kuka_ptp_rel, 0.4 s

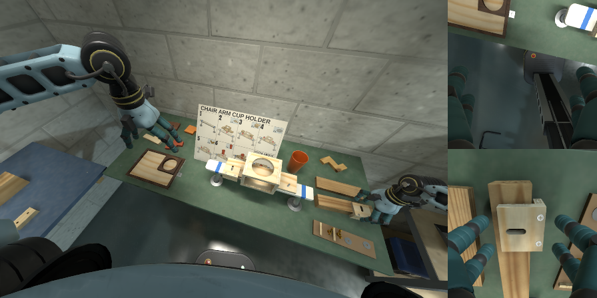R joints 82 82 -120 81 -84 53 5, 372 -546 66, 0 0 -100, -99 14 0, 70, tips 19 -44 132, 19 43 131, -19 44 131, -19 -42 131. L joints 123 65 -107 122 -71 94 -34, 388 238 373, 0 0 -100, 0 -100 0, 112, tips 19 66 131, 19 -66 131, -19 -66 131, -19 66 131. Torso joints 864. Base. Camera 128 7 698, 62 7 -78, 11 -99 0

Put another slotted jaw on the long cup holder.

R: PTP_REL {A1 -1.67, A2 -1.51, A3 -0.34, A4 -1.73, A5 1.30, A6 -1.82, A7 -0.66}
R: GRIP(57.1)
R: SET_thumb({thumb_x 0.0, thumb_y 4.4, thumb_z 0.0})
R: SET_index({index_x 0.0, index_y -5.3, index_z 0.0})
R: SET_middle({middle_x 0.0, middle_y -4.2, middle_z 0.0})
R: SET_ring({ring_x 0.0, ring_y 5.3, ring_z 0.0})
